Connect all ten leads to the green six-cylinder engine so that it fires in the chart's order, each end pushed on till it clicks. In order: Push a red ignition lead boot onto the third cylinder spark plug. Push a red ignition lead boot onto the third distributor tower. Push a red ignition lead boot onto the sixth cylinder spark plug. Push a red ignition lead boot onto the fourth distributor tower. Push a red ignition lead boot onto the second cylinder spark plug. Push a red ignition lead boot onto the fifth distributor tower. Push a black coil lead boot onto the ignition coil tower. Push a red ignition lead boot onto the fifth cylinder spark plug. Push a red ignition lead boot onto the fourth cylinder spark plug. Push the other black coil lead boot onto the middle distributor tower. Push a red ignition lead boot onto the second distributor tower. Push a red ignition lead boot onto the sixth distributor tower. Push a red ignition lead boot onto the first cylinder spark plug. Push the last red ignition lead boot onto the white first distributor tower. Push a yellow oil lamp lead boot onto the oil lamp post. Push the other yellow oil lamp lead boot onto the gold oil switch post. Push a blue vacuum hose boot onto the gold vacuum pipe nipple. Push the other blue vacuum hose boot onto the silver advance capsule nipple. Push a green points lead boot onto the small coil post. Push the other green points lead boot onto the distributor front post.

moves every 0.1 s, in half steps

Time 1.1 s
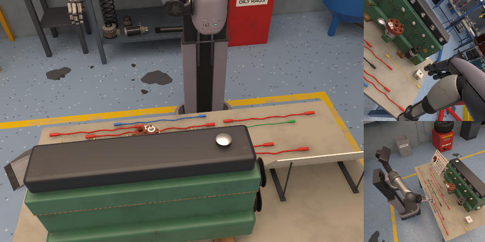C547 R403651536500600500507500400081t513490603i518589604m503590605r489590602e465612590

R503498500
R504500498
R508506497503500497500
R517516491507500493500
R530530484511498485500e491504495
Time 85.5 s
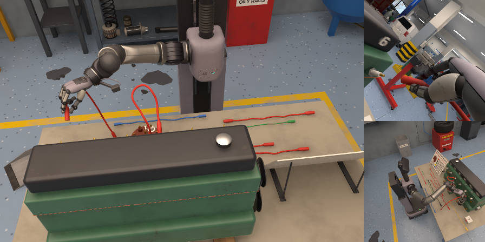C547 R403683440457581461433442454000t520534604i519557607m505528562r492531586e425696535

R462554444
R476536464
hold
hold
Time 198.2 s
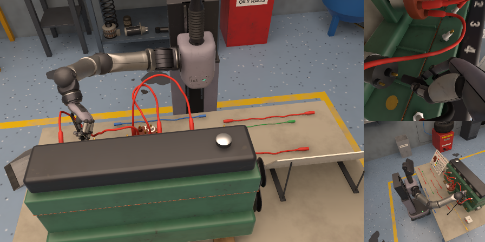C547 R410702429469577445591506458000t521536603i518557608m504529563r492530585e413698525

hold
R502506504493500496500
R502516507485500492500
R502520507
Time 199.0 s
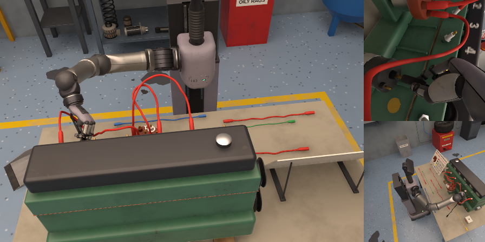C547 R410706429472575439591500459000t521536603i518557608m504529563r492530584e409703529

R501516501
R501518501
R503520500
R501524499t500513494r500496495
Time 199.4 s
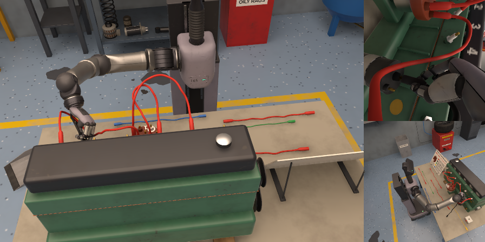C547 R411708430473574439591499459000t521536603i518557608m504529563r492530584e409704530

R501524499
R501528496t500514494
R500530494r500497496
R500534494r500498496
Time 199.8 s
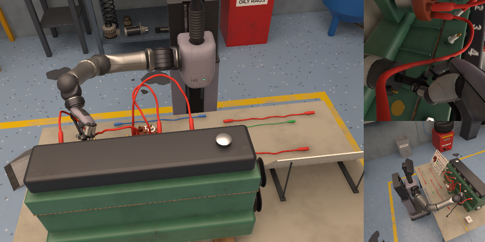C547 R411709430473574438591499459000t520535603i518557607m505528561r492528582e408705531

R498538493t500514494
R500536494
R501538493
R500538492
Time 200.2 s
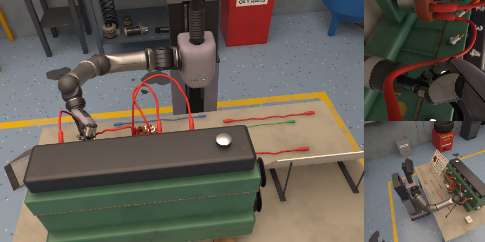C547 R411710430473573438591498459000t518535603i517557607m505528561r492528580e408705531

hold
hold
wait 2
R497528489
R497522492
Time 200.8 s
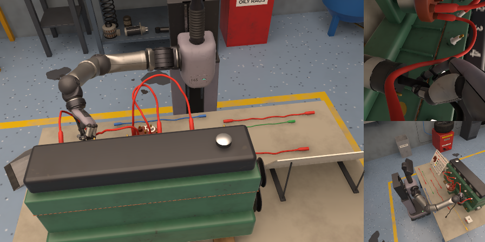C547 R411711430473573438591498459000t517535603i518557607m505528561r492528579e408706531

R497516492
R497510492
R497504492
R498500493
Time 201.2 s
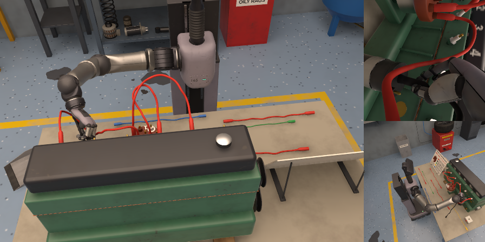C547 R411710430473574439591499459000t518535603i518557607m505528561r492528579e408705531

R498494496
R500490497
hold
R501492499
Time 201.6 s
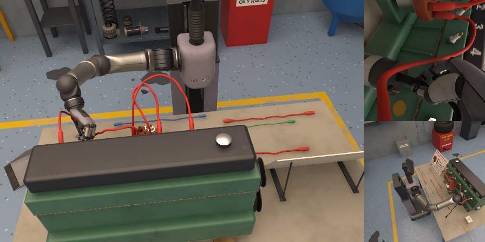C547 R410709430473575440591500459000t520535603i519557608m505528562r492528580e409704530

hold
hold
hold
hold
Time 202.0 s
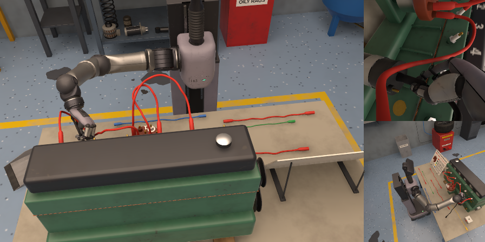C547 R410709429473575440591500459000t521535603i519557608m505528562r492528580e409704530

Rt499489501i500499500r500505505
Rt501489501i500499500r499505505
Rt501488501i500501499r499505505
Rt500488501i499503500r499505505
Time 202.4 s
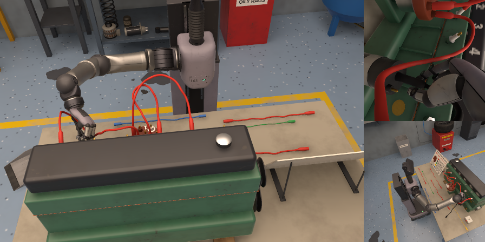C547 R410709429473575439591500459005t521526604i519559608m504529564r491531583e409704530

Rt498488500i499503499r500505505
Ri499500499r500505505
Rt498495500r500506505
Rt498500500i500500499r500506505
